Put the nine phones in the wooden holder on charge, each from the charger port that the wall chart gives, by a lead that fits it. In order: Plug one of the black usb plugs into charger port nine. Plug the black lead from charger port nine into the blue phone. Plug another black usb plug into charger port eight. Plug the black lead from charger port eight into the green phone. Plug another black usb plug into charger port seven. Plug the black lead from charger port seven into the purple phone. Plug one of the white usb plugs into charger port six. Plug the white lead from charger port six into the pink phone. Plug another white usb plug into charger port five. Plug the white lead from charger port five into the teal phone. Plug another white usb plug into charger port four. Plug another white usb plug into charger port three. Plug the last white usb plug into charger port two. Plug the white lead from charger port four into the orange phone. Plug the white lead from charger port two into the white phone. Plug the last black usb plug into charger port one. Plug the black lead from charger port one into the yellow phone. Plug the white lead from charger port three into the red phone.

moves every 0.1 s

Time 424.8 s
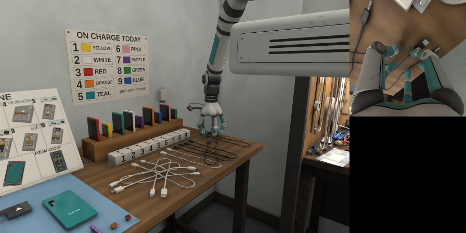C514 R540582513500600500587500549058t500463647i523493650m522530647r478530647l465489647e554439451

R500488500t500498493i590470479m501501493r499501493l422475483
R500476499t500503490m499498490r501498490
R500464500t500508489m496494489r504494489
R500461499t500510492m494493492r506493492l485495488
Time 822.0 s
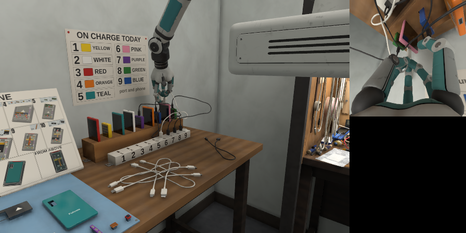C514 R486538526506590543434471569000t500496643i546483647m504506644r494511648l490500647e528419432

R502500498
hold
hold
hold
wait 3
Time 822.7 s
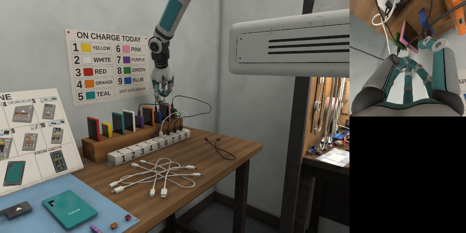C514 R486538526506590543434471569000t500496643i546484647m504506644r494511648l491500647e529419432

hold
hold
R501495497
R501489495
R501490496
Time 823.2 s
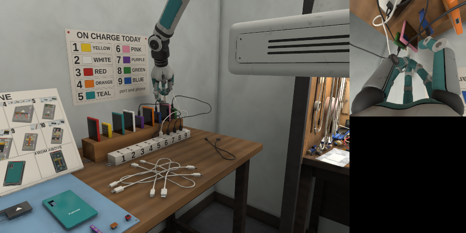C514 R486536525506590543434471569000t500496644i548484647m504506644r494511647l491500647e529417431

hold
hold
hold
hold
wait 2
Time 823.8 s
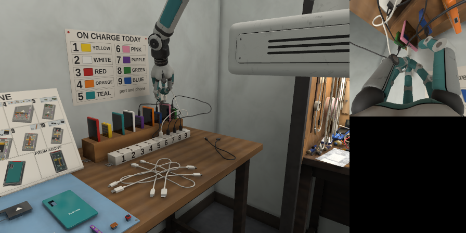C514 R486535525506590543434471569000t500496644i548484647m504506644r494511647l491500647e529417431

R500501503
R499503506
R500503504
R501501501
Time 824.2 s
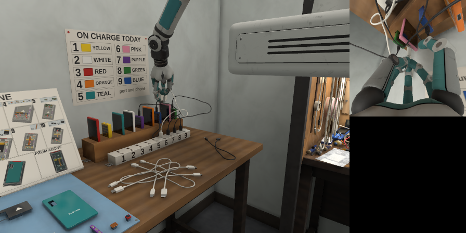C514 R486536527506590543434471569000t500496644i548484647m504506644r494511647l491500647e529418432

hold
hold
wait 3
R500500501
R499501503
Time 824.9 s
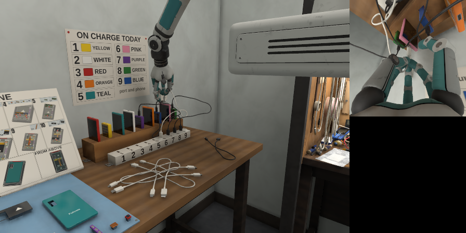C514 R486536527506590543434471569000t500496644i547484647m504506644r494511647l491500647e529419432

R499502503
R500502503
R501502503
R501502503
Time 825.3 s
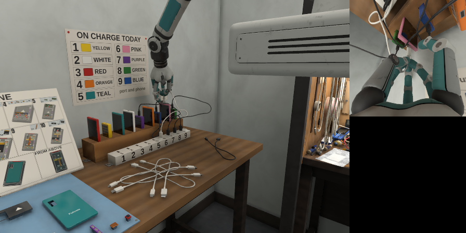C514 R486537528506590543434471569000t500496644i547484647m504506644r494511647l491500647e528421433

R501502502
R501502501
hold
hold
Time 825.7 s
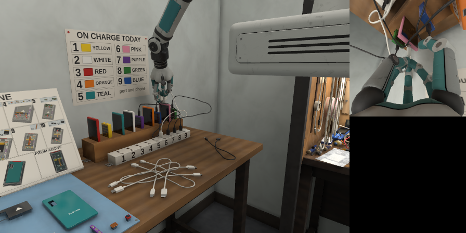C514 R486538529506590543434471569000t500496644i547484647m504506644r494511647l491500647e528422434

hold
hold
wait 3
R501501498
R502501495
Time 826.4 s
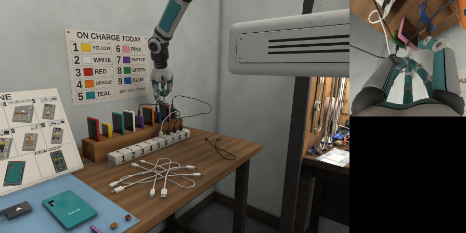C514 R486538529506590543434471569000t500496644i547484647m504506644r494511647l491500647e528422434

R503501494
R503501493
R503502493
R503503494
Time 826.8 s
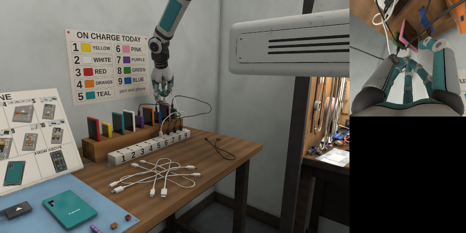C514 R486538527506590543434471569000t500496643i547485647m504506644r494511647l491500647e528420433

R502504496
hold
hold
hold
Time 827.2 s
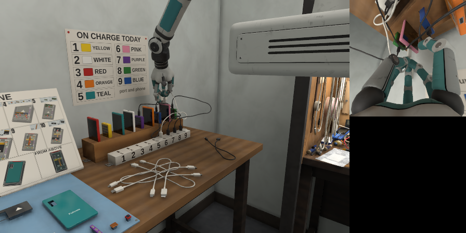C514 R486538526506590544434471569000t500496643i546485646m504506644r494511648l491500647e528419433

hold
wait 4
Ri492502501
hold
Ri492502501
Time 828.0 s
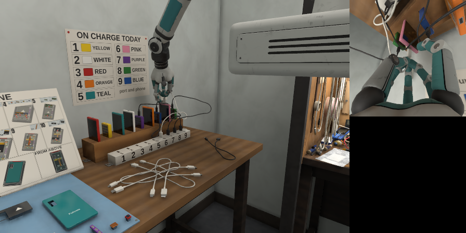C514 R486538526506590544434471569000t500496643i541487647m504506644r494511648l491500647e528419432

R502504498i491503500
Ri491503499
Ri492503499
hold
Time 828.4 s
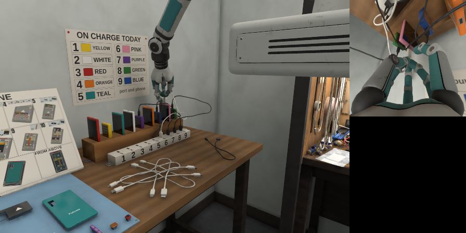C514 R486538526506590544434471569000t500496643i532489647m504506644r495511647l490500647e528419433

Ri497501500
hold
hold
hold
R503504496
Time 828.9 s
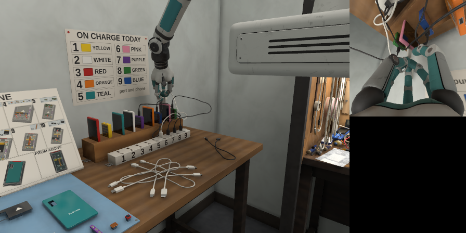C514 R486538526506590544434471569000t500496643i529490647m504506644r495511647l490500647e528419433

R504504495499499499500
R505504495499494499500
R505505496500491500500
R505506499500498500500
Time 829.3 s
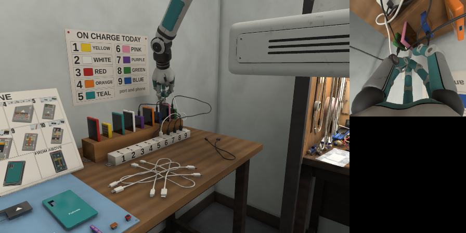C514 R487538525502590544429470564000t500496643i529490647m504506644r494511647l490500647e530418432

R503506501499508500500
R499507501499513499500
R497508499499513499500
R499507496499503499500
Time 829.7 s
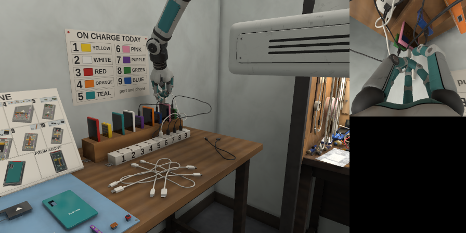C514 R486539526509590543439471574000t500496643i529490647m504506644r494511647l490500647e527421433

R503507494499492500500
R508508495499487500500
R508506498500488499500
R506507501499497499500
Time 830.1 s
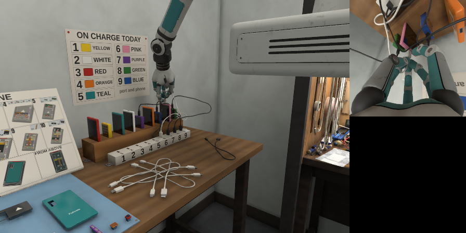C514 R487540525503590544429471564000t500496643i529491647m504506644r494511647l490500647e529418432

R503508502499508500500
R500508501499513500500
R498509499499512499500
R500509498499503499500
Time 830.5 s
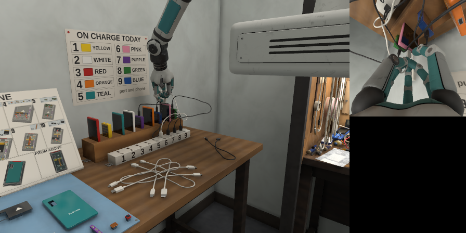C514 R486540526509590543439471574000t500496643i529490647m504506643r494511647l490500647e527421433

R503509497499494499500
R505510498499493500500
hold
R504506499
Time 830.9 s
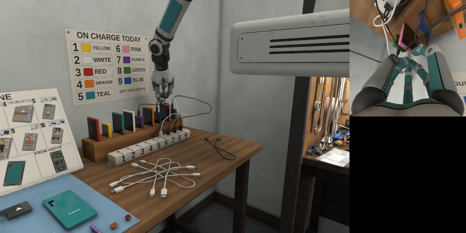C514 R486540525505590544434470569000t500496643i529490647m504506643r494511647l490500647e528420433

R504503499
R503500499499500499500
R502499499
R502499499
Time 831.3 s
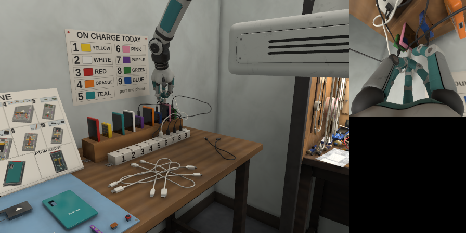C514 R487539525506590543434471569000t500496643i529490647m504506644r495511647l490500647e528419432

hold
hold
hold
Rt500491500m504505501r495504501l495495501
hold
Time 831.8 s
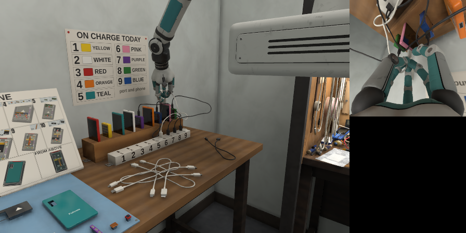C514 R487539525506590543434471569003t500493643i529490647m504507643r493511648l488498648e529419432

Rt500491499m504505500l494496501
Rt500489501m504505500r495505500l494497500
Rt500487502m504505500r496505500l494498500
Rt500485503m504506500r496505500l494498500
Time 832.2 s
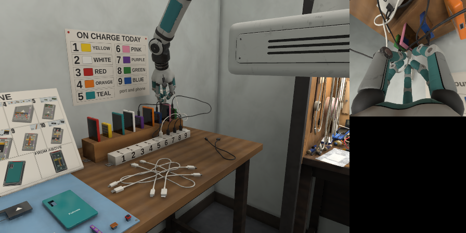C514 R487540525506590543434472569022t500479644i529490647m509513643r488517648l483494648e528419432

Rt500484503m505507501r498502499l494498500
Rt500487502m505508502l497499499
Rm506508502
Rm506509502
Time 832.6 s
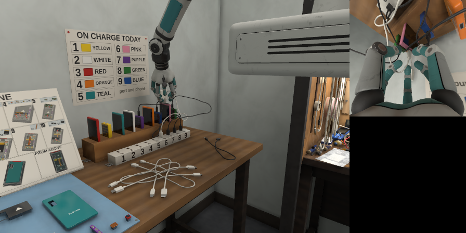C514 R487539525506590543434472569040t500464647i529490647m515521645r487518647l479493647e528419432

Rm506508502
hold
R500498498
R498494492
